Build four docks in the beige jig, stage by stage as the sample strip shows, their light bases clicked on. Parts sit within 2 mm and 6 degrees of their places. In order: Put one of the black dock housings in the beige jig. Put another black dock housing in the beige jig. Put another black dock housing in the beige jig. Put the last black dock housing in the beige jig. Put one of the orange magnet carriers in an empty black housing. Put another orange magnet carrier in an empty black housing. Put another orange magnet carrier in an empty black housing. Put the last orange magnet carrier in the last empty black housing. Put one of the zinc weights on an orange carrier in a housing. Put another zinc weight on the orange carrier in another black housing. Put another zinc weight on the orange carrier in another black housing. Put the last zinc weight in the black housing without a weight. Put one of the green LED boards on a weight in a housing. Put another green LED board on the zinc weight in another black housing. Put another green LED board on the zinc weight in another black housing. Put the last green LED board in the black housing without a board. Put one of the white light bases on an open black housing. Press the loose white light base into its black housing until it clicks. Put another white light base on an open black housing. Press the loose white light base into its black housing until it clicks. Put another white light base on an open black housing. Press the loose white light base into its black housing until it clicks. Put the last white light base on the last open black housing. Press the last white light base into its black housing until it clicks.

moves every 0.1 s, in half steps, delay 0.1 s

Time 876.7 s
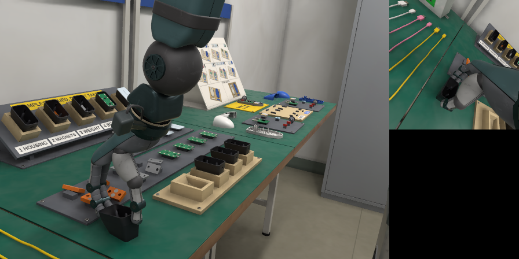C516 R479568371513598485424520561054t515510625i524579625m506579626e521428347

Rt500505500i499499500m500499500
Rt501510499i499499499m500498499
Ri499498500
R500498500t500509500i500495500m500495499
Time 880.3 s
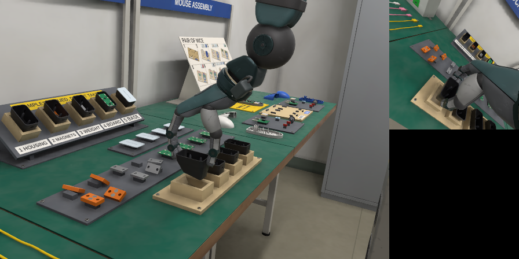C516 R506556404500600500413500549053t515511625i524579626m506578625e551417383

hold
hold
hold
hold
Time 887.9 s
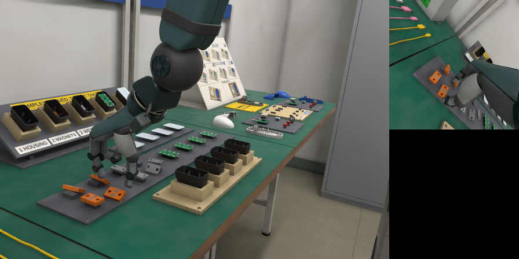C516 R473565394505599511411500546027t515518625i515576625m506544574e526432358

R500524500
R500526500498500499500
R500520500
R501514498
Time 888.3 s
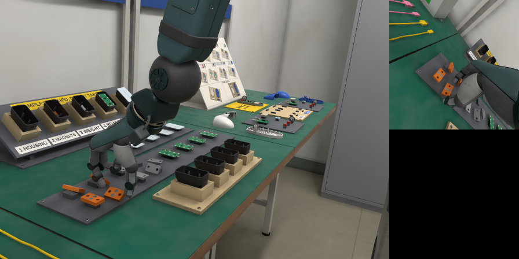C516 R473570394506599511411500546027t515518625i515576625m506544574e524435359

R500506500
R500502500
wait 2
Rt500506500i500495500
hold
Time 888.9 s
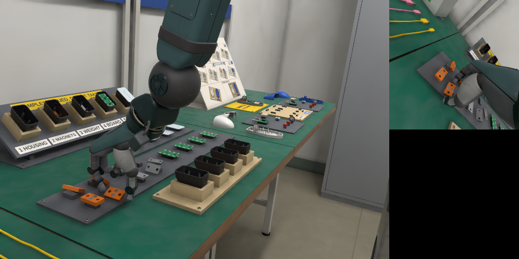C516 R473571394506599511411500546027t515518625i515576625m506544574e523437359

hold
Rt500505500i500496500
Rt500504500i500496500
Rt500502500i500496500
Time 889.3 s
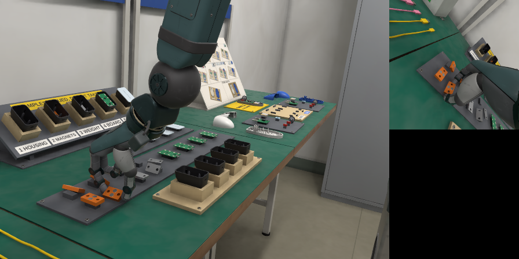C516 R473571394506599511411500546018t515524625i515571625m506544574e523437359

Rt500503499i500497499m500500499
Rt501507498i501494499m500500497
R500498500
R500494500t500507499i500493499m500500497
R500488500i500493499m500500497
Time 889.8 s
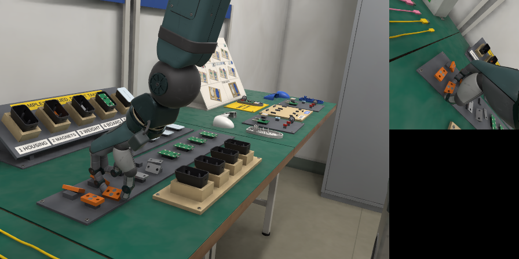C516 R473571394506599511411500546016t515526624i516571625m506544572e524437359

R500480500m500500497
R500474500m500500497
R501474498
R500480500m500500497
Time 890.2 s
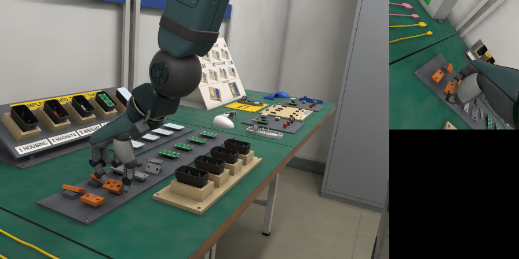C516 R473567394506599511411500546016t515526625i515570625m506544568e525434358

R500490500
hold
Rm500501498
hold
B498500500
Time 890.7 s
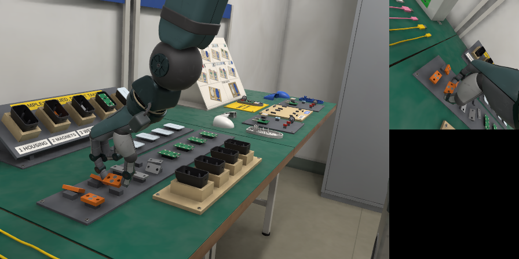C516 R473565394506599510411500546017t515526625i515570625m506544565e526431358

B491500500
B481500500
B471500500
B463500500
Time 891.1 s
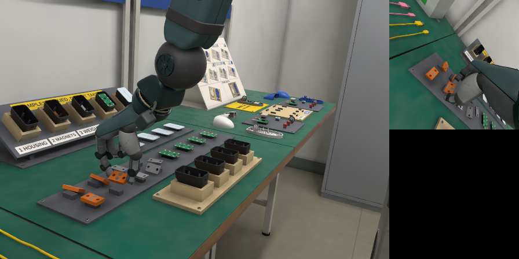C516 R476565399506599511411500546017t515526625i515570625m506545564e528431361

B454500500
B447500500
B441500500
B436500500
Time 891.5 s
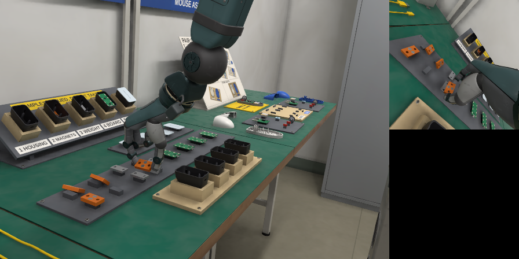C516 R486565417506599511411500546017t515526625i515570625m506545564e537431377

B433500500
B432500500
B431500500
B431500500
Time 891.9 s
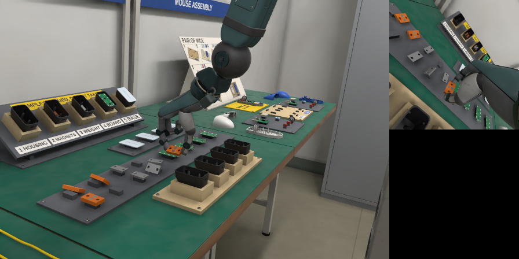C516 R500565442506599511411500546017t515526625i515570625m506545564e551431402

B434500500
B438500499
B443500499
B450500500
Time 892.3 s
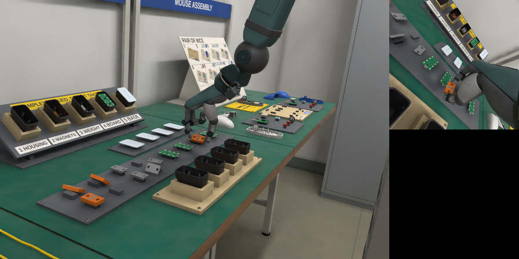C516 R513565467506599510411500546017t515526625i515570625m506545564e565431427

B458500500
B466500500
B475500500
B485500500
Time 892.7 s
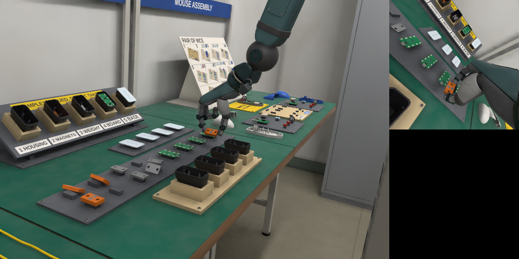C516 R522565482506599510411500546017t515526625i515570625m506545564e574431444

B494500500
hold
hold
hold
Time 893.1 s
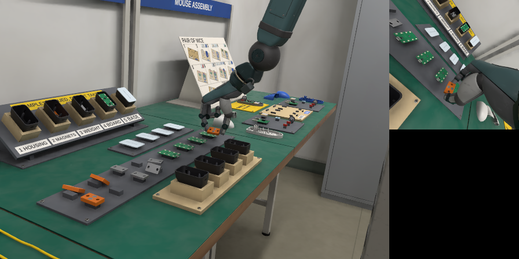C516 R523565484506599511411500546017t515526625i515570625m506545564e576431447

R500498500
R493494488500498500500
R488490475500494500500
R479484455500490500500
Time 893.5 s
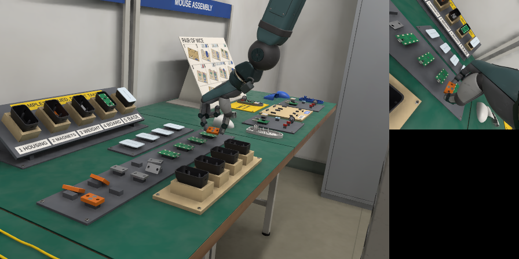C516 R522564482506599510411500545017t515526625i515570625m506545564e576431446

R472478438500486500500
R466476417496488502500
R463478404492492504500
R463482396489496509500
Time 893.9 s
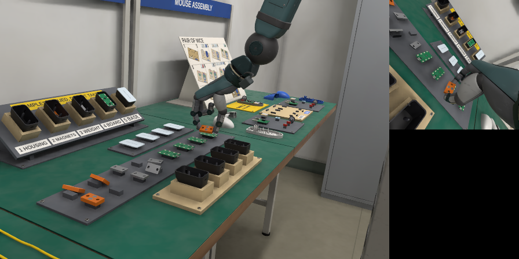C516 R516560468504599509407500537017t515526625i515570625m506545564e574427439

R468488392485500512500
R474494391481504511500
R478498389478508512500
R483502388478508512500
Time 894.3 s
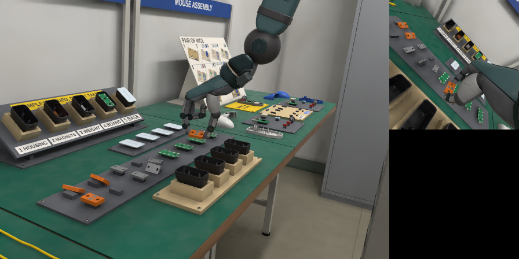C516 R509557445496600498408497539017t515526625i515570625m506545564e571424428

R488504389476508511500
R495504389475508509500
R498502391477508509500
R503500401478506507500
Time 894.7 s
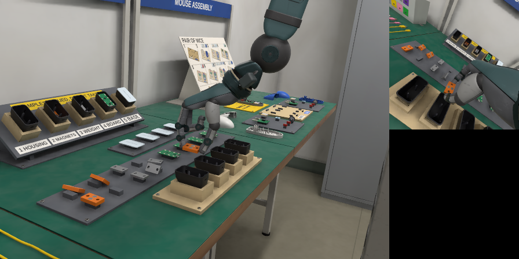C516 R507558422488598482411497545017t515526625i515570625m506545564e567424418

R504498414479506506500
R506498437485504504500
R503498459491502503500
R502500479
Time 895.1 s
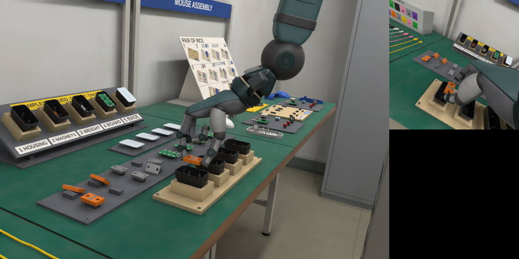C516 R508557406483594470413500549017t515526625i515570625m506545564e566424409

R501500491
hold
hold
R501506498499502502500
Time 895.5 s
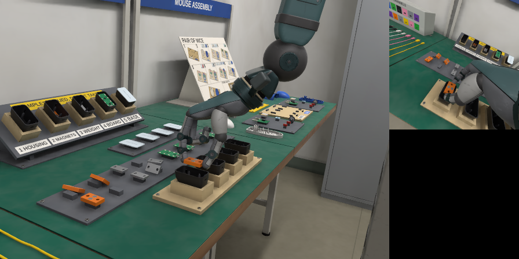C516 R508557404483594469413500549017t515526625i515570625m506545564e566424408

R503514499498502503500
R503516499
R502512501
R500506500
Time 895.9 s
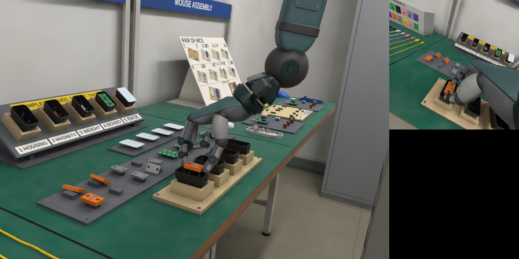C516 R509560404481593468413499550017t515526625i515570625m506545564e564426408

hold
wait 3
R501500503t500505499i501495499
Rt500502500i500498500
Rt500499500i500501500
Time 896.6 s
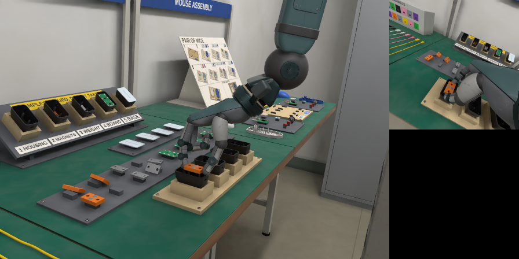C516 R508560404481593469413499550017t515526625i515570625m506545564e564427408

Rt500497500i500503500
Rt500495500i500505500
Rt500493500i500506500m500499504
Rt500495500i500502500m500499507
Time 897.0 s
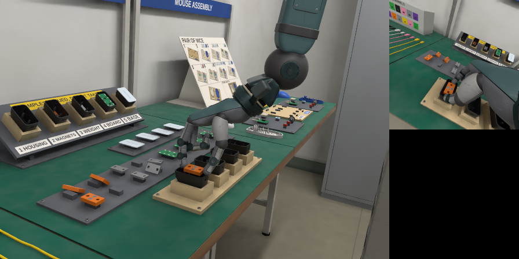C516 R509560404481593469413499550021t515523625i515573626m506545564e564427408

Rm500499507
R500498500i500499500m500500506
R494490501
R484480502
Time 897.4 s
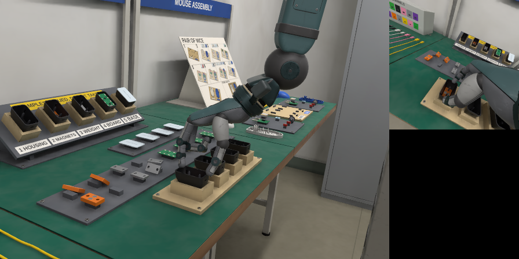C516 R508560404481593469413499550026t515518625i515576626m506543572e564427408

R459480504499502502500m500500501
R431488507m500500501
R407500510497502501500
R396510512497504501500
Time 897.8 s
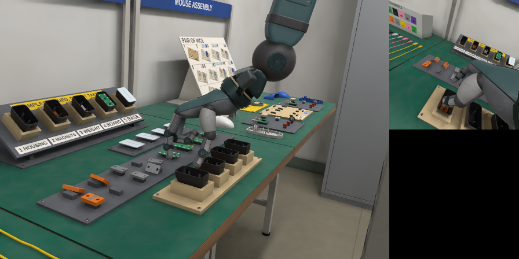C516 R500557405480593468414499550027t515518625i515576626m506544574e564426408

R391516512497504501500
R393522513496504502500
R404524511498504503500
R421524510498504503500
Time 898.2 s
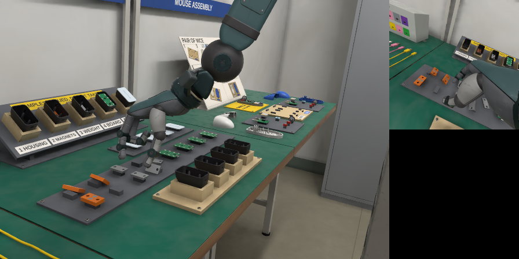C516 R477560407479592467415500553027t515518625i515576626m506544574e558437409

R446520510
R467516507499502502500
R486510503499502502500
hold
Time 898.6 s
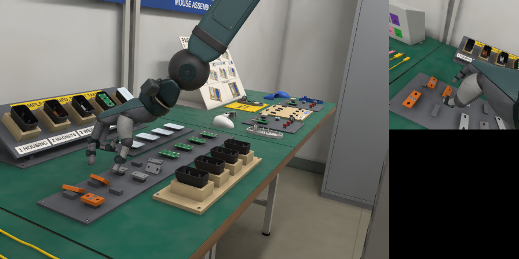C516 R464564408478591466416500554027t515518625i515576626m506544574e554447409

hold
hold
R499508502
R500518500
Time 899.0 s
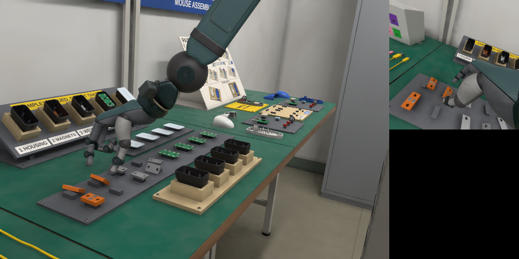C516 R464565408477591466416500555027t515518625i515576626m506544574e554448409

R500524500
R500524500
R500518500
R500512500
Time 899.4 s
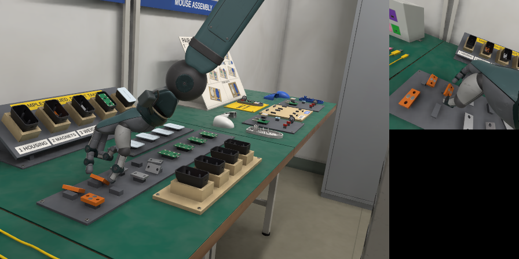C516 R464570409477591466416500555027t515518625i515576626m506544574e553452409

hold
hold
hold
Rt500506500i500494500
hold
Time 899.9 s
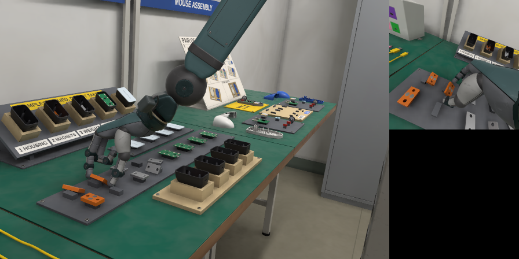C516 R464571409477591466416500555027t515518625i515576626m506544574e553453409

Rt500506500i500494500
Rt500505500i500494500
Rt500502500i500494500
Rt501504499i501495499
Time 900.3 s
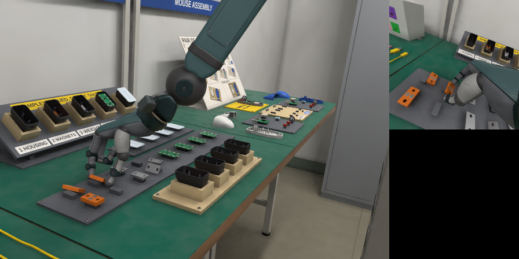C516 R464571409477591466416500555018t515523625i515570626m506544574e553453409

Rt501507498i501493498m500500497
Rt501508498
R500498500t500510498i500492498m500500497
R500494500m500500497
R502488501t500508499m500500497
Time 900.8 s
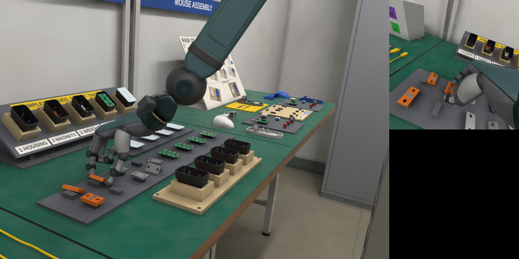C516 R464571409477591466416500555017t515524624i515569625m506544571e553453409

R502478504
R508468517500502500500m500500497
R518460538500506500500
R531462562500512500500m500500497
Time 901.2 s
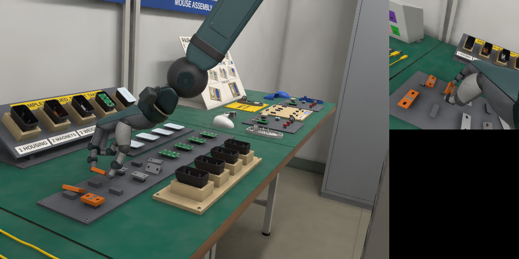C516 R464566410477591466417499555017t515524625i514569625m506544568e554449410

R542468581500514500500
R550476591502514497500
R555484594507510497500
R559488592512506496500
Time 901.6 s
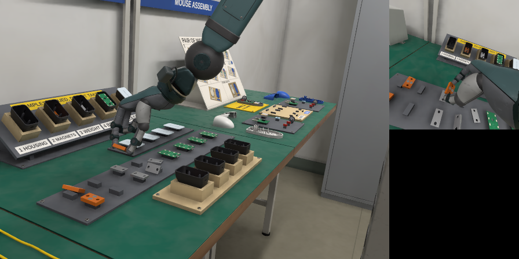C516 R473559426474591469422499563017t515524625i514569625m506544565e558440418

R563490590516502494500
R564492588517498492500
R568494586521494490500
R573494582524492489500
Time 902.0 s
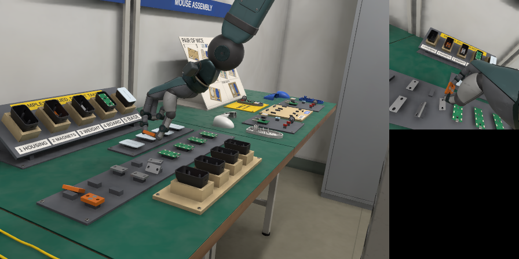C516 R486557445477595479423496564017t515524625i514569625m506544565e564433427

R575496579522490488500
R577498575523488487500
R582500571524488485500
R584498568524488485500
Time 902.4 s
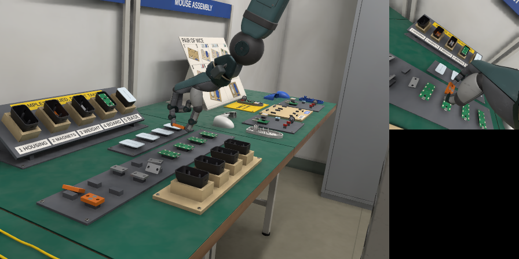C516 R502557462486599494418492557017t515524625i514569625m506544565e570429435

R588498563523488484500
R590500560521488483500
R595502556521488483500
R597502552520490484500
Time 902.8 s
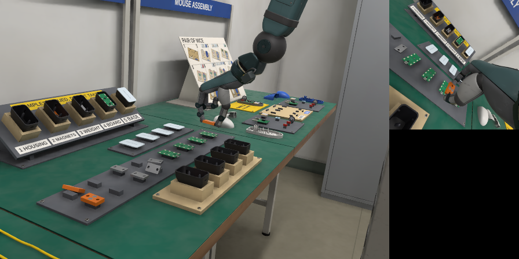C516 R521557476497599510412493548017t515524625i514569625m506544565e577425442

R599502549517494485500
R595502541514496486500
R586502533512496486500
R570502525511496488500
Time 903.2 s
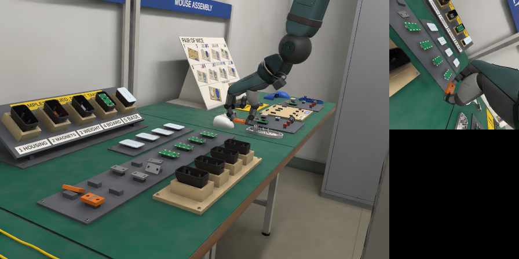C516 R542557486507597523409497542017t515524625i514569625m506544565e585422448

R549502516506498492500
R529500510
R513500506501502498500
hold
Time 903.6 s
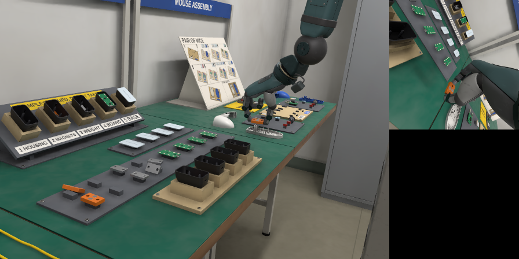C516 R553557490513595528409500541017t515524625i514569625m506544565e589421451

hold
hold
R499500490496504502500t500509498i502492498m500501499
R500498478494508506500
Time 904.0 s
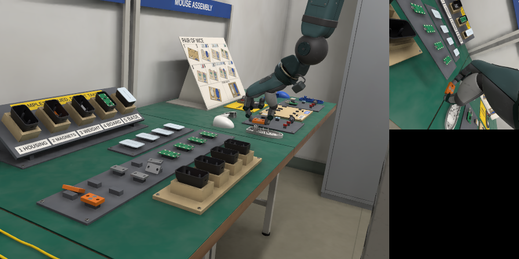C516 R553557490513595528409500541017t515524625i514569625m506544565e589421451

R500498474489514509500
R498498477485518512500
R500498486490514508500
hold
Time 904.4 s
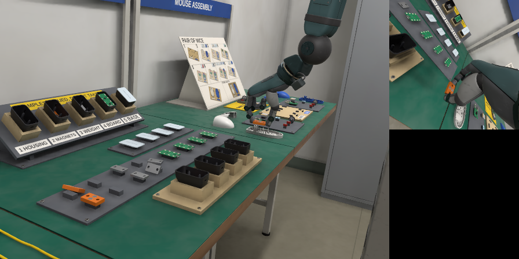C516 R553557485509598519414498551017t514525625i515569625m506545564e589420450

hold
hold
B503500500
B511500500
